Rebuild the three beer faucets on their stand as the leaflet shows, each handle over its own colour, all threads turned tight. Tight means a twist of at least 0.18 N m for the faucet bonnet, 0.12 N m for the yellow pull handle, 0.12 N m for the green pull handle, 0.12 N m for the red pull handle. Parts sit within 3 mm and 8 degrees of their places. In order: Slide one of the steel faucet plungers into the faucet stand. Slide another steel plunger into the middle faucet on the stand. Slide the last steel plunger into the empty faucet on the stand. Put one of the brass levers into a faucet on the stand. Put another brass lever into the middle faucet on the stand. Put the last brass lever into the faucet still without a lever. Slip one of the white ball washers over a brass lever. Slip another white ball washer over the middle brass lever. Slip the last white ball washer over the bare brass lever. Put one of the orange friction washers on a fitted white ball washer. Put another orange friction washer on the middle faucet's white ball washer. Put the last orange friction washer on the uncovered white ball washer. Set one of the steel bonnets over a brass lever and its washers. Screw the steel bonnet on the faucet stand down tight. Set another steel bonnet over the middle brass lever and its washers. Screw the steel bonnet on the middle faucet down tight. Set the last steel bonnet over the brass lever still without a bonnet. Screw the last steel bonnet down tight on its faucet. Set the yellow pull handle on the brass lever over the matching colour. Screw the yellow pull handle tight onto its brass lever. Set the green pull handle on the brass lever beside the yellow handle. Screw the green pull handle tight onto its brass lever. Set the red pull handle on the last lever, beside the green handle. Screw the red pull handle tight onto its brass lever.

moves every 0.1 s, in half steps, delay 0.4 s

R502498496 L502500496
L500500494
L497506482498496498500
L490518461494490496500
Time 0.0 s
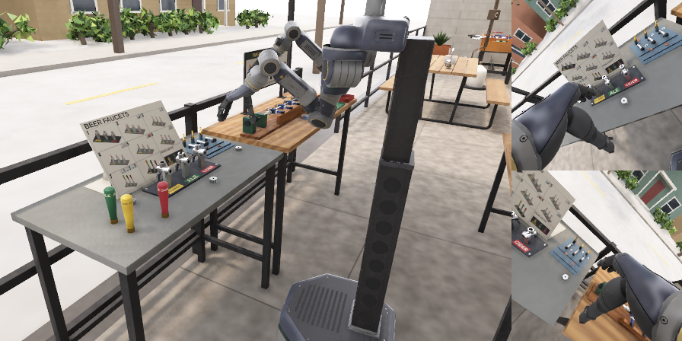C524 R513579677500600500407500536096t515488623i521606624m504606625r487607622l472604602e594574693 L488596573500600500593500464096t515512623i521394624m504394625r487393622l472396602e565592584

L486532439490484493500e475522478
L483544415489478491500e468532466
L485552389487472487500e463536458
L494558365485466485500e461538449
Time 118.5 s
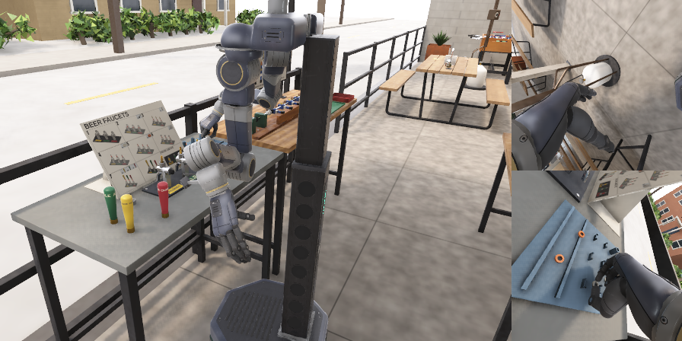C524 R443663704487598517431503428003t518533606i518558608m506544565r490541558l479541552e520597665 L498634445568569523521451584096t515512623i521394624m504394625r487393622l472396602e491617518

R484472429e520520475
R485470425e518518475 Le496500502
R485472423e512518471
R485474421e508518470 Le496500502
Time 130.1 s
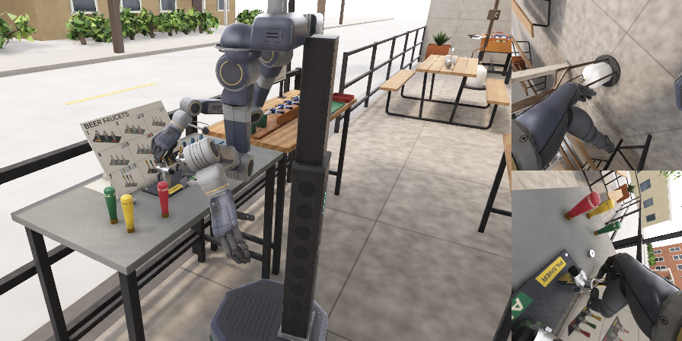C524 R415640577459589519461501408010t518529606i518565607m506543574r490540566l479539559e502609642 L497634445569569523521451584096t515512623i521394624m504394625r487393622l472396602e490617519

R502500502m500501500
hold
hold
hold
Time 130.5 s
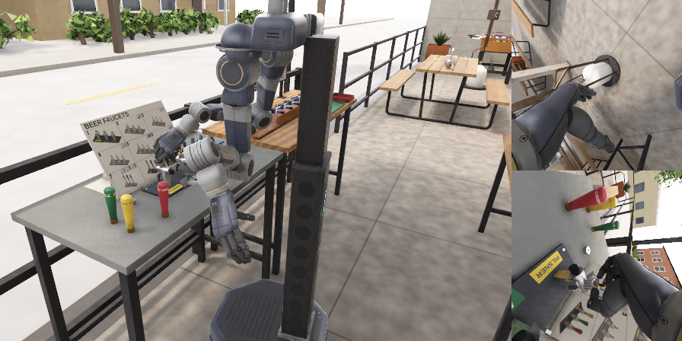C524 R415641577445580524461500408010t518529606i518565607m506543574r490540566l479539559e509612638 L498634445569569523521451584096t515512623i521394624m504394625r487393622l472396602e490617519

hold
R502500500
R500502502
hold
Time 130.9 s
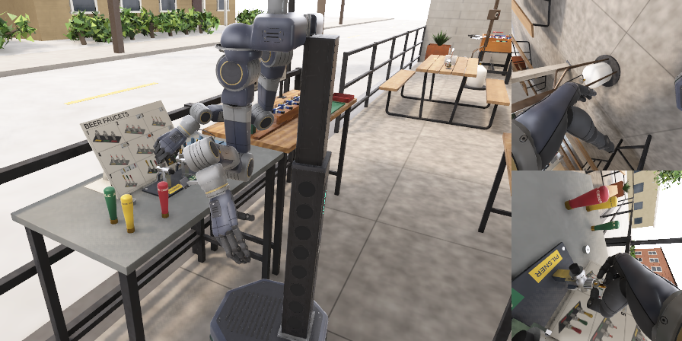C524 R415641577445580524460500408010t518529606i518565607m506544574r490540566l479539559e509612638 L497634445569569523521451584096t515512623i521394624m504394625r487393622l472396602e490617519

hold
hold
Rt499503500i500497500
Rt500505500i501495500
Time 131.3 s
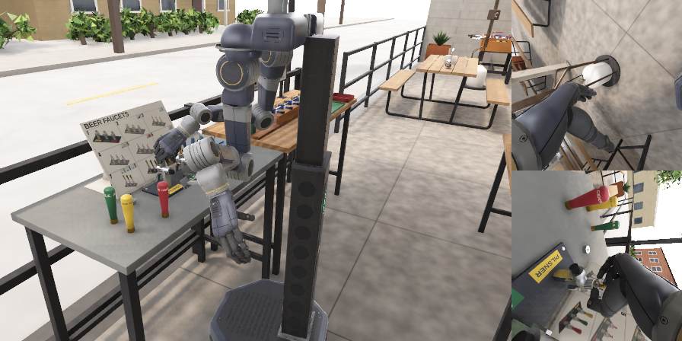C524 R414641577445580524460500408010t518529606i518565607m506544574r490540566l479539559e509612638 L498634445569569523521451584096t515512623i521394624m504394625r487393622l472396602e490617519

hold
Ri500495500
Ri500495500
Rt500497500i500499500
